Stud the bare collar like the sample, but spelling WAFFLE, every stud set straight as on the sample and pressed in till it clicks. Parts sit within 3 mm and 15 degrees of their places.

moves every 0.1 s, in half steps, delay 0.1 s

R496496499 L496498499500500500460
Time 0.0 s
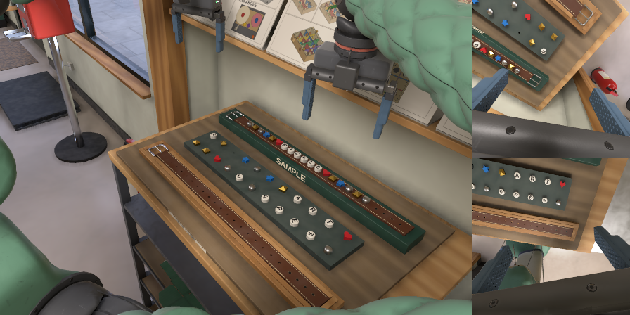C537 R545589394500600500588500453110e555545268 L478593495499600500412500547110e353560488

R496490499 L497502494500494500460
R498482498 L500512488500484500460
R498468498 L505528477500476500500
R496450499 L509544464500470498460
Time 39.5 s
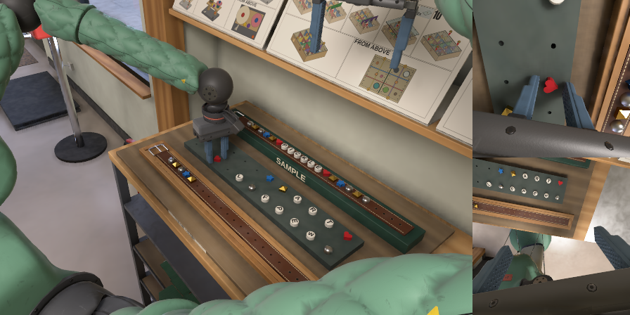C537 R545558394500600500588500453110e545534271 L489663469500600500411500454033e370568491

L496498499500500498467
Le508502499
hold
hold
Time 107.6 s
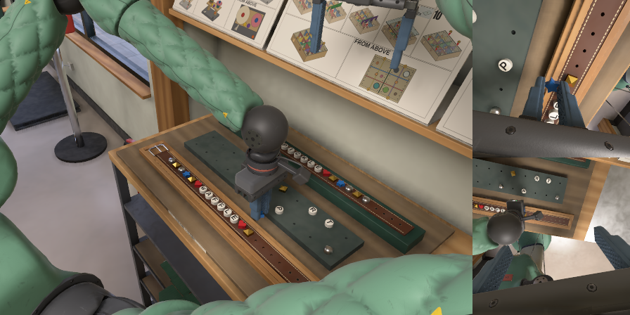C537 R545558394500600500588500453110e545534272 L514653404500600500428500430018e412548463

L488506459498516500500
L492504475498512500500
L494502489
hold
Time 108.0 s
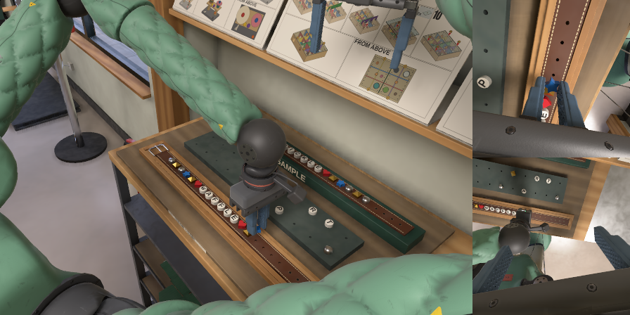C537 R545558394500600500588500453110e545534272 L512655396500600500421500439018e416549461

hold
hold
L498508498
L498518498
L498522498
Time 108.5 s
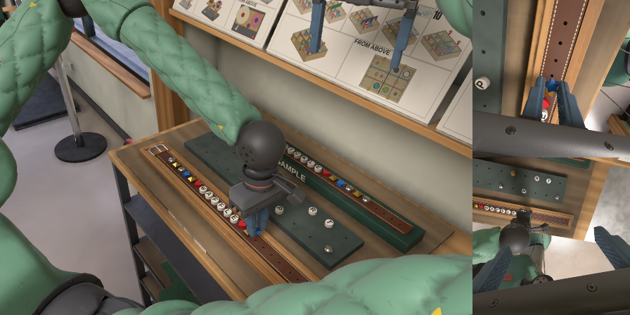C537 R545558394500600500588500453110e545534272 L512656396500600500421500439018e416550461

L498518500
L498514500
L498512498
L498510498
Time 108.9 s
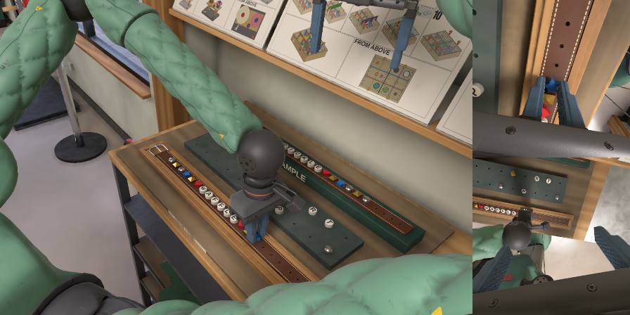C537 R545558394500600500588500453110e545534272 L512660396500600500421500439018e418552462

L498510500
L498512500e512508498
L498516500e514508498
Le514512500
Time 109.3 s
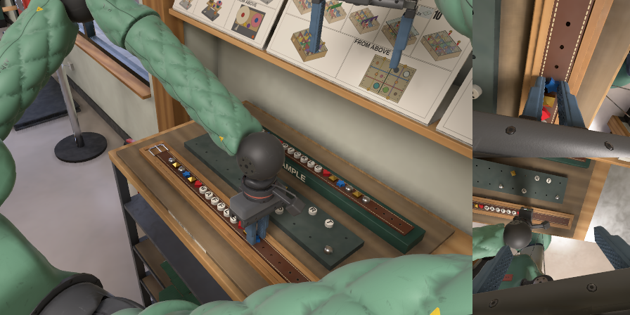C537 R545558394500600500588500453110e545534272 L512661396500600500421500439018e419552461

hold
hold
hold
L498504500
